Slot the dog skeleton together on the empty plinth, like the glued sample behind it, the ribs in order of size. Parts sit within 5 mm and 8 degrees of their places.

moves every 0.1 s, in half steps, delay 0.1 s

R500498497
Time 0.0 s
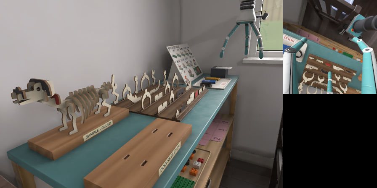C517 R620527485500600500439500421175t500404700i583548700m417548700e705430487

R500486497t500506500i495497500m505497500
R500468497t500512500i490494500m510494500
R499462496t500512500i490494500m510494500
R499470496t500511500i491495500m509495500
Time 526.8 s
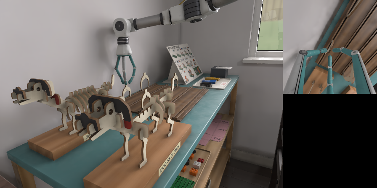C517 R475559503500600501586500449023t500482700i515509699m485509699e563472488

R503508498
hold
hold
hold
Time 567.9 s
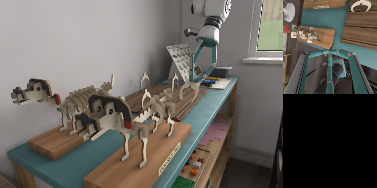C517 R545540422465589471569545556003t500489700i506503699m494503699e622443507

R488484494526500468500
R490484493526498468500
R485480494525494473500e400598478
R482476493522488479500e409574473
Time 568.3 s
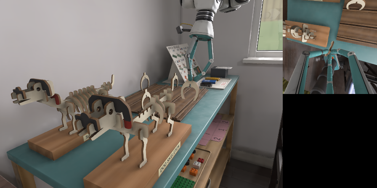C517 R544538422481597484575525561003t500489700i506503699m494503699e607464507

R478472497520482483500e417548473
R474470499517480482500e424538472
R470468500515478484500
R470468500514480485500
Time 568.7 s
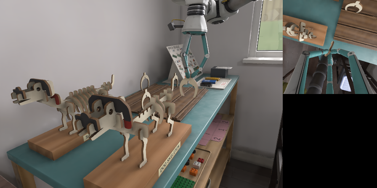C517 R542535423493600494572510569003t500489700i506503699m494503699e592475502

R477476500510486490500
hold
hold
R502496496503498500500
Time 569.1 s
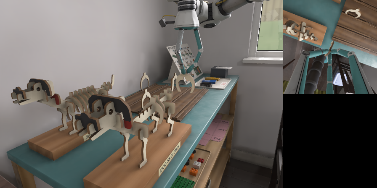C517 R538531423500600499566501575003t500489700i506503699m494503699e583478497

hold
hold
hold
hold
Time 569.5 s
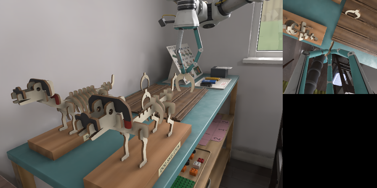C517 R538531423500600500565500576003t500489700i506503699m494503699e582479497

R502498499e510480510
Re508462514
Re506446515
Re506442515
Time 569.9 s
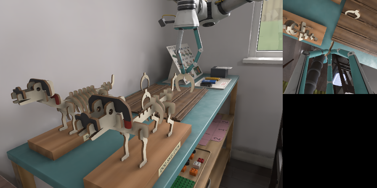C517 R538531423500600500565500576003t500489700i506503699m494503699e582477497

Re509444516
Re510448513
Re507448510
Re511450512
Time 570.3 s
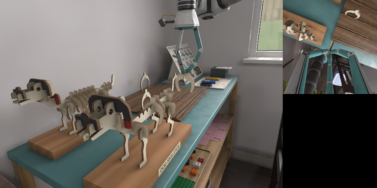C517 R538531423500600500565500576003t500489700i506503699m494503699e581468499

Re510454510
hold
Re510478507
hold
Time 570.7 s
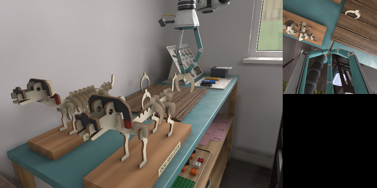C517 R538531423500600500565500576003t500489700i506503699m494503699e581461500

hold
hold
hold
R502474496
R500450493
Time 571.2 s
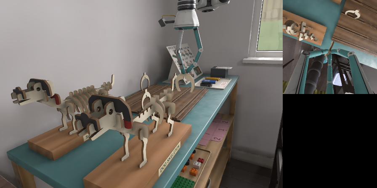C517 R538531423500600500565500576003t500489700i506503699m494503699e581460500

R488420477
R474404459500498500500
R454404432503494500500e409470456
R437418410504492502500
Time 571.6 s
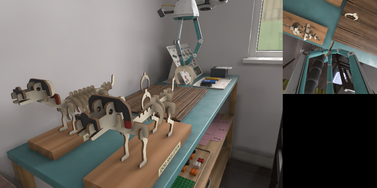C517 R536521421500600500565500576003t500489700i506503699m494503699e577458498

R425438391504490502500
R418456382505488504500
R416468378504488505500
R414478377504488505500
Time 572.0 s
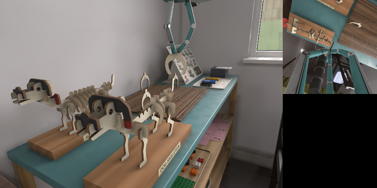C517 R525510406499600502561499579003t500489700i506503699m494503699e557454485

R417500380504488505500e406492396
R420528385504488505500e421500402
R434566402504490505500e440522417
R448596424501492504500
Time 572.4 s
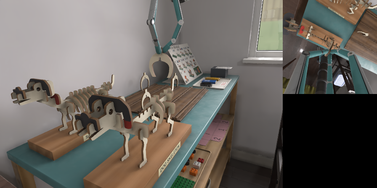C517 R511510387497600504556498583003t500489700i506503699m494503699e540452467

R467618450
R481622472
R494608485
R500586493
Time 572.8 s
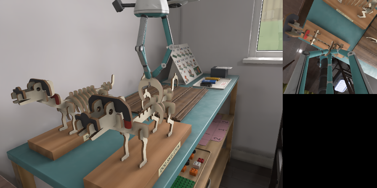C517 R504526377496600505553498585003t500489700i506503699m494503699e534460458

R502554496
hold
hold
hold
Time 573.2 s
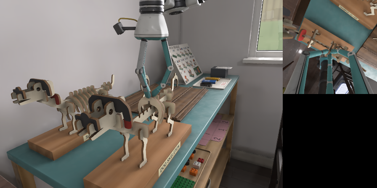C517 R504537377495600504553499585003t500489700i506503699m494503699e535465458

hold
hold
R502506499
R502512499501498502500
R502514499
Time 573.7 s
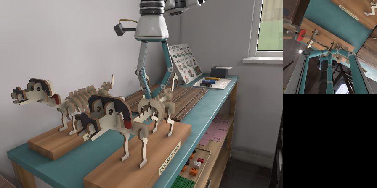C517 R504538377495600504553499585003t500489700i506503699m494503699e535466458

R502512499
R503510498
R503510498
R503510498
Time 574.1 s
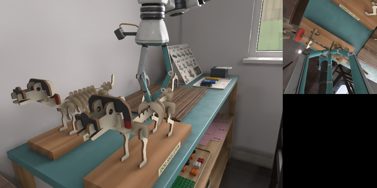C517 R504541377494600505552499585003t500489700i506503699m494503699e535467458

R502512499
R502512499
R502514499
R502514499
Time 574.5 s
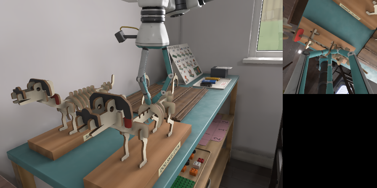C517 R504542377494600505552499585003t500489700i506503699m494503699e535468458

R502514499
hold
hold
R502506499
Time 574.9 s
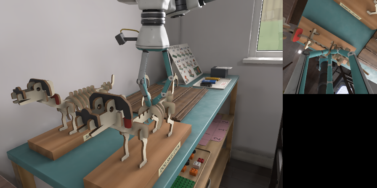C517 R504544377494600504552499585003t500490700i506503699m494503698e535468458

R502502499
hold
hold
R503502498
R503506498
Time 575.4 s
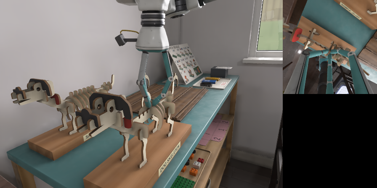C517 R504544377494600505552499585003t500489700i506503699m494503698e535469458

R503508498
hold
R502502499
R502498499
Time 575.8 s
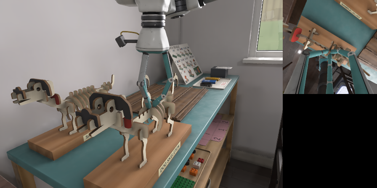C517 R504545377494600505552499585003t500489700i506503699m494503698e535469458

hold
hold
Rt500502500i500500501m500500501
R502494499t500501500i500500501m501500500
R502478499t500499500i501500500m499500500
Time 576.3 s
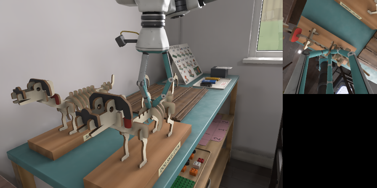C517 R504545377494600505552499585004t500489700i506504700m494504699e535469458

R501456502500502500500t500499499i502500499m498500499
R502432519500508500500t500499499m497500499
R503420540500518500500t500498500i503501500m497501500
R501434562500530500500t500495500i507504500m494504501
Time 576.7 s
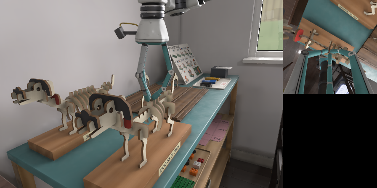C517 R504538379494600505554499584008t500487700i508504699m492504698e536467459

R501458577499538498500t500496500m494504501
R500480583497544500500i505503500
R501498587497548500500
R502508589497550500500m499501500
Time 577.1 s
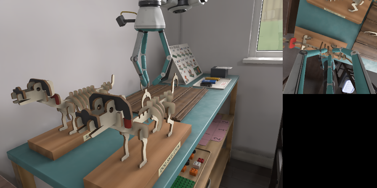C517 R503532391496600504570500572021t500482700i515508699m486508699e541463467

R502514589499550498500
R501518587499548498500
R501522587499548498500e558500557
R499522588498548501500
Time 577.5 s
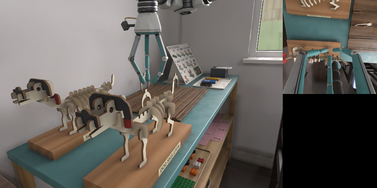C517 R503534405498600504587500550022t500482700i515508699m485509699e549464477

R500522590498550501500
R500520590498550501500
R502520589497550500500
R501520587497548500500
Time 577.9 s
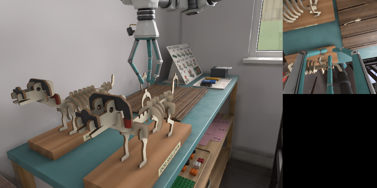C517 R503538420498600503597501525022t500482700i515508699m485509699e558464486

R501522587497548500500
R501522587498548501500
R502522589500550500500
R500522590500550500500
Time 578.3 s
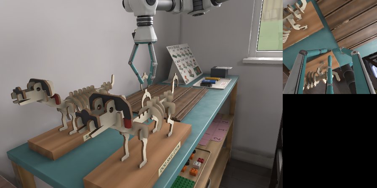C517 R502542434499600502600501498022t500482700i515508699m485509699e567465492

R500520590499550498500
R500522590497548500500
R501524587498548501500
R502526589498548501500
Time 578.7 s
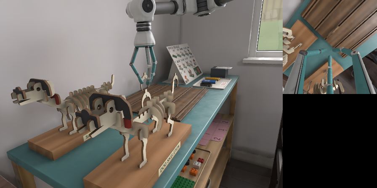C517 R502546448500600501596500471022t500482700i515508699m485509699e574465496

R502530586498546501500
R501532572498534501500
R503534553500520500500
R500524530
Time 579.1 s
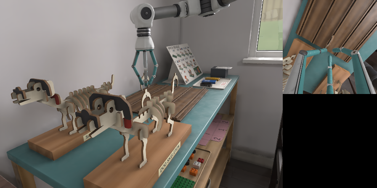C517 R502551462500600499587500450022t500482700i515508699m485509699e581465499

hold
hold
hold
R503498498
hold
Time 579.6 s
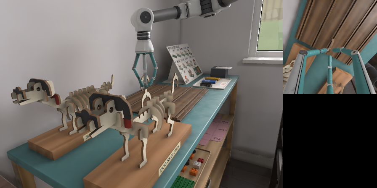C517 R501554464500600500586500448022t500482700i515508699m485509699e582466500

hold
R502504496
R504514495
R504524495
R502530496
R502526496
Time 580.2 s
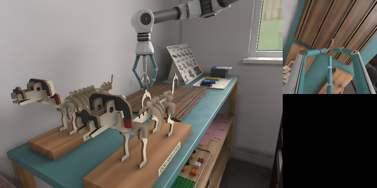C517 R502556464500600500586500448022t500482700i515508699m485509699e582467499

R500520497
R502512499
hold
hold
